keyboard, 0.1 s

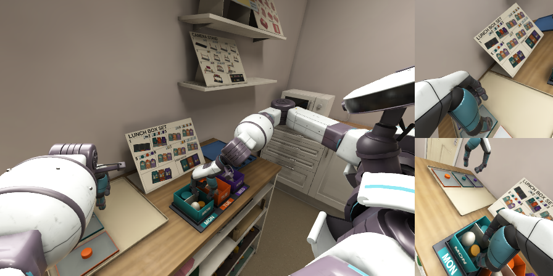R 19 538 618, 4 100 5, -95 3 31, 19, tips 21 31 153, 23 86 155, 9 54 92. L -328 472 495, 0 100 0, 41 0 -91, 43, tips 22 -26 153, 34 -90 155, 9 -90 154. Base. Camera 628, 3 41 91, 100 -7 0

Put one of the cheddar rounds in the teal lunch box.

R> x1
